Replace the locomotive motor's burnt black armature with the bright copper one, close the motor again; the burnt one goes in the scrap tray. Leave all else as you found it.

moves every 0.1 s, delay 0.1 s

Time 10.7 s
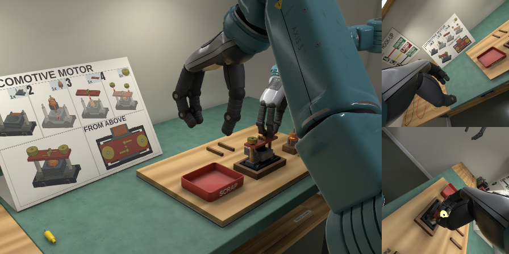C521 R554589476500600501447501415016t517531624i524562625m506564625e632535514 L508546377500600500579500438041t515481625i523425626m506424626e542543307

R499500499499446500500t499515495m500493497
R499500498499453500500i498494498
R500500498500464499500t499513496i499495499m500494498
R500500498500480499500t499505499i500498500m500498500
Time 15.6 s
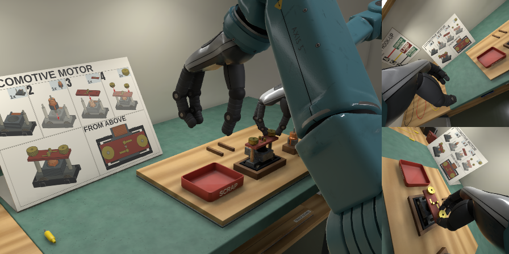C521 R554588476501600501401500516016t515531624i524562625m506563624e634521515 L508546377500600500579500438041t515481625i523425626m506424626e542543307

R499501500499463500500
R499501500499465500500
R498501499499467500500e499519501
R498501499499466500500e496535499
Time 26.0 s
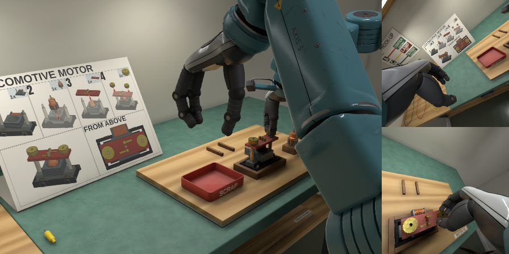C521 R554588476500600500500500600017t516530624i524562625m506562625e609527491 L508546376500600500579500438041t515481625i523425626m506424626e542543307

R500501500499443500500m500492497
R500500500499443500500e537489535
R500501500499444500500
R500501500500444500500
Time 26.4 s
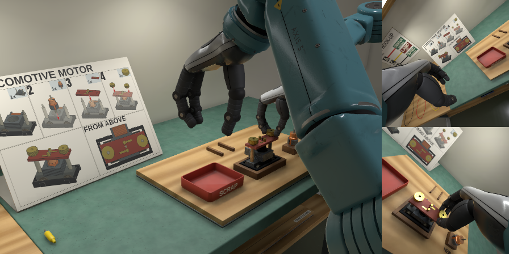C521 R554588475500600500418500558016t515531624i524562625m506562625e626522510 L508546377500600500579500438041t515481625i523425626m506424626e542543307

R500501500500446500500e532497521
R500501500499453500500
R500501500499459499500
R500501500500462499500
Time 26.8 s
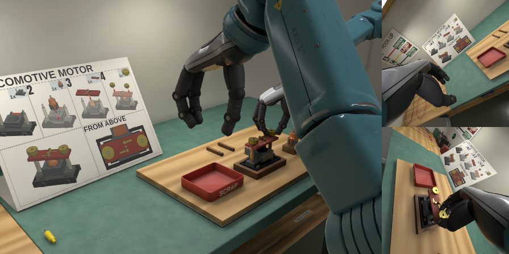C521 R554588476500600500400500497016t515531624i524562625m506562625e636521516 L508546377500600500579500438041t515481625i523425626m506424626e542543307

R499501500500464500500
R499500500499465501500
R499500500499465501500e497534500
R499500499500461500500e490548494
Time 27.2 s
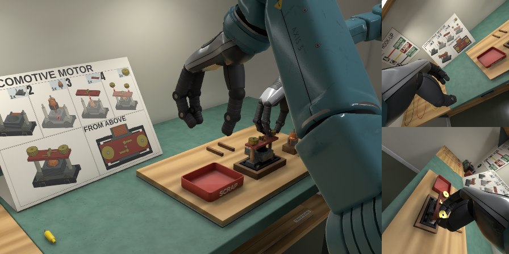C521 R554588476500600500416500446016t516530624i524562625m506562625e638523517 L508546377500600500579500438041t515481625i523425626m506424626e542543307

R499501500500455499500e479544485
R499501500500450499500
R499501499500446500500
R500501499500450500500
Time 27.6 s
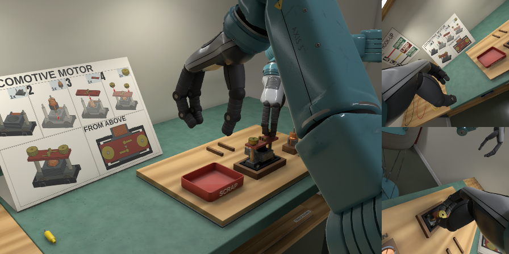C521 R553588476500600500469500405016t516530624i524562625m506562625e630539512 L508546377500600500579500438041t515481625i523425626m506424626e542543307

R500501499500460499500
R500500499501475499500t499509498i499495499m500497499
Rt499500500i500499500m500499500
R500499499501504499500t500499500i500501500m500501500
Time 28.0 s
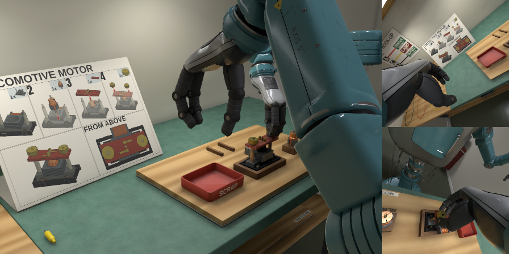C521 R553588476499600499517499402017t517529624i524562625m506562625e616539499 L508546376500600500579500438041t515481625i523425626m506424626e542543307

R500498499501517499500t500499500i500502500m500502500e515498516
R500498500500532500500t500499500i500502500m500503500
R501498501500546500500t500499500i500503500m500503500
R501499500500552500500t499495500i500506500m500506500e543496532
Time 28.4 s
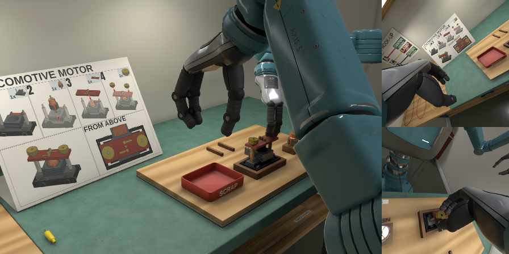C521 R553587476500600501483501401023t517527624i524565625m506564625e621538505 L508546376500600500579500438041t515481625i523425626m506424626e542543307

R501500500500551500500m500506500
R500499500499547500500t499497500
R500500500499544501500
R500500500499542501500i500501500
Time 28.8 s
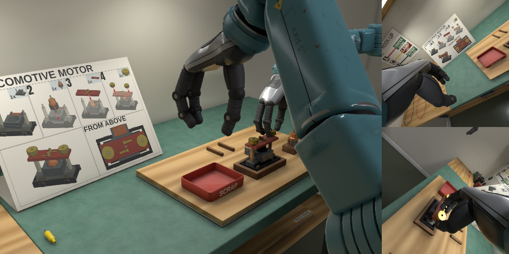C521 R553587476501600501421501438032t516523624i524570625m506571625e636535516 L508546376500600500579500438041t515481625i523425626m506424626e542543307

R500500499499541500500e505495503
R500499499500542500500
R500500500500544500500
R499500500500548500500
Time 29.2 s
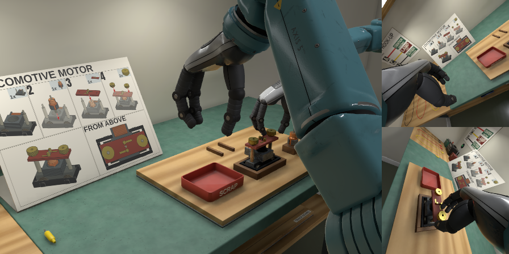C521 R554587475501600500400501496033t516522624i524571625m506571625e639532518 L508546377500600500579500438041t515481625i523425626m506424626e542543307

R499500500500553500500m501500500
R499499500501556500500e464503476
R499500500501557500500
R500500500501557500500e461505466
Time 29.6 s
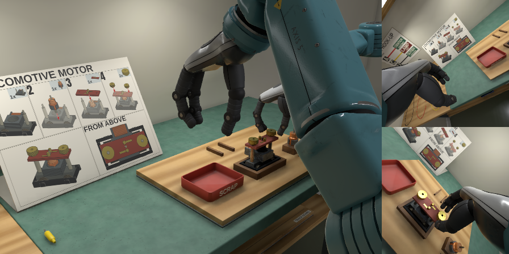C521 R553587476500600499426500568033t515522624i524571625m507571625e628534511 L508546376500600500579500438041t515481625i523425626m506424626e542543307

R501501499500557499500e461491463
R501501499500557499500e464474461
R500499500501557499500e469479460
R500499501501557499500e474496461
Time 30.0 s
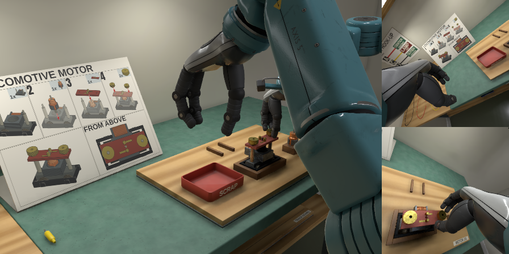C521 R553587476499600499502501600033t515522624i524571625m507571625e612530496 L508546376500600500579500439041t515481625i523425626m506424626e542543307

R500501500500557499500t500501500i500498500m500499500e478500462
R500502499500548500500t500505500i500495500m500496500e483496468
R500501499501536500500i500495500m500496500e489496475
R500500500501521500500t500504500i500494500m500496500
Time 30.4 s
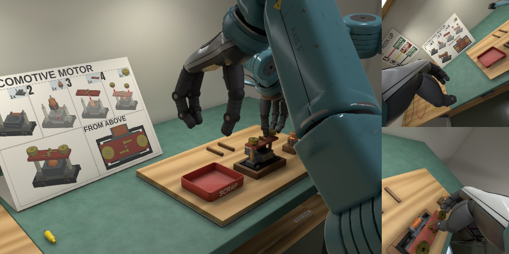C521 R553588475500600500575500567026t516526624i524567626m507568625e602528478 L508546376500600500579500438041t515481625i523425626m506424626e542543307

R500500500500508500500t499504500i500495500m500496500
Rt499504500m500496500
Rt500501500m499500500
Rt501506498i499496498m499498499
R500501500500491500500t501512497i498493498m500496498
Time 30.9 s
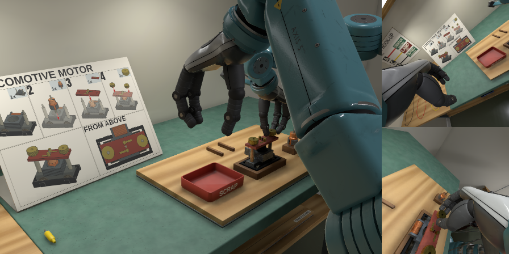C521 R554588475500600500579500561020t515529624i524564626m506565625e601528476 L508546377500600500579500438041t515481625i523425626m506424626e542543307

R500501500500480500500t501512497i498493498m500495498
R500501501500465500500t501512497i499491498m500495499e511499523
R500501501500452500500e516501532
R500501501499445500500t501514495i499490497m500494498e520500536
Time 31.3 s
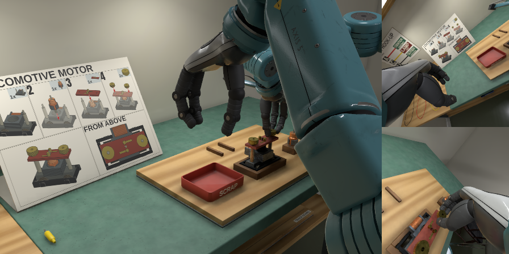C521 R554588475500600500558500582017t515530624i524563626m506563624e603527482 L508546376500600500579500438041t515481625i523425626m506424626e542543307

R499501500500443500500t502517495i498490497
R499501500500443500500t502518494i498490497m500493497
R499501500499444500500
R499501500499444500500e534489535
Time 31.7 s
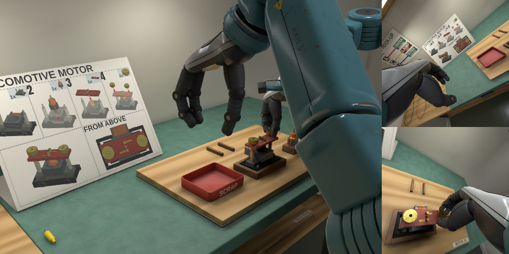C521 R554588476500600500468500595017t515531624i524562625m506562625e616524501 L508546376500600500579500438041t515481625i523425626m506424626e542543307

R500501500500443500500
R500501500499443500500e539494530
R500501500499444500500
R500501499499449500500
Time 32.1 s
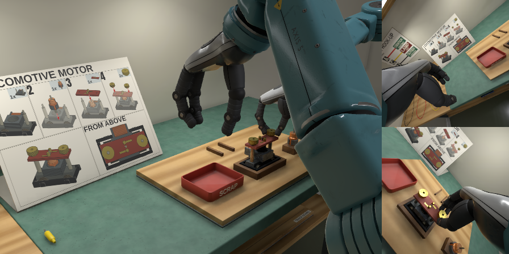C521 R554588476500600500408500539016t514531624i524562625m506562624e632521514 L508546377500600500579500438041t515481625i523425626m506424626e542543307

R500501499499457500500
R499501499499461500500
R499501500500463500500
R499501500500465500500
